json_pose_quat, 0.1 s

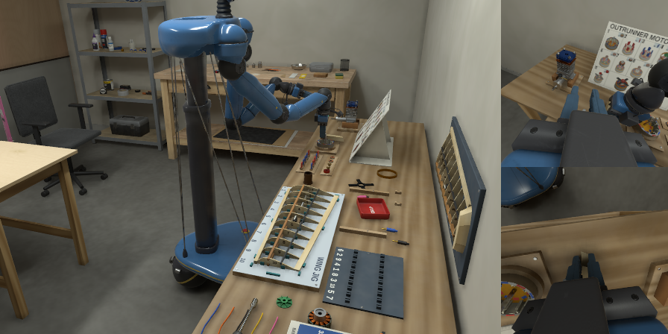R 513 207 33, 3 14 -99, 19 97 14, 16. L 467 330 206, 94 0 -34, 0 -100 0, 24. Base. Camera 266 -1909 752, -6 92 -40, 100 6 -2
{"right": {"position": [0.513, 0.207, 0.033], "rotation": [0.006, 0.096, 0.993, 0.070], "gripper": 0.016}, "left": {"position": [0.467, 0.330, 0.206], "rotation": [0.000, -0.820, 0.000, -0.573], "gripper": 0.024}, "base": [0.000, 0.000, 0.000]}

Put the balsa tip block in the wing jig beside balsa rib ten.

{"right": {"position": [0.513, 0.202, 0.065], "rotation": [0.006, 0.101, 0.992, 0.070], "gripper": 0.011}}
